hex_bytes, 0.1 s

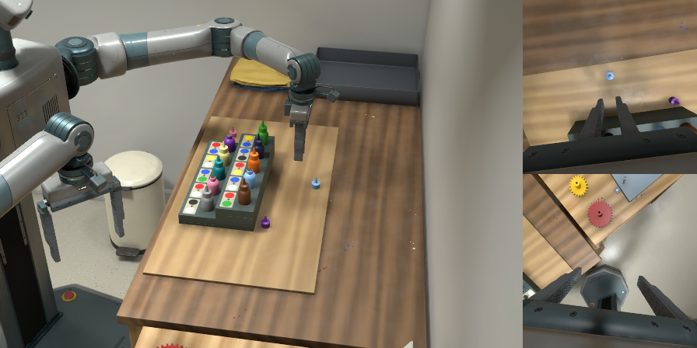R -351 963 1126, 0 100 0, -83 0 -56, 128. L 110 1096 1665, -1 100 0, -17 0 -99, 27. Base. Camera 1211, 0 57 82, 100 0 0

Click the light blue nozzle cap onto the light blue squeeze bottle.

80080080080080080000088581486E800800800C90800800800
